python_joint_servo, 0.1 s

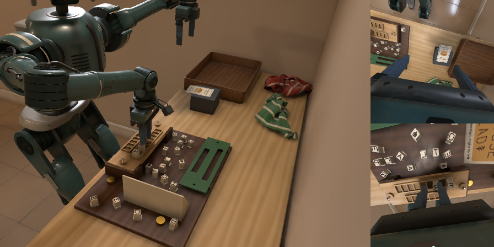R joints 106 33 -110 116 -83 74 75, 386 -102 117, 0 0 -100, 7 -100 0, 26. L joints 122 62 -87 112 -63 112 -124, 355 277 335, 0 0 -100, 0 100 0, 110. Torso joints 361. Base. Camera 782 -811 715, -29 78 -55, 92 38 6
right.servo_j([1.848, 0.577, -1.921, 2.017, -1.441, 1.297, 1.312])
right.gripper.move(0.026)
left.servo_j([2.129, 1.090, -1.526, 1.962, -1.100, 1.955, -2.170])
left.gripper.move(0.110)
torso.move(0.361)
base.move(0.000, 0.000, 0.000)

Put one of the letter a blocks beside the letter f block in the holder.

right.servo_j([1.806, 0.472, -1.890, 1.866, -1.427, 1.310, 1.064])
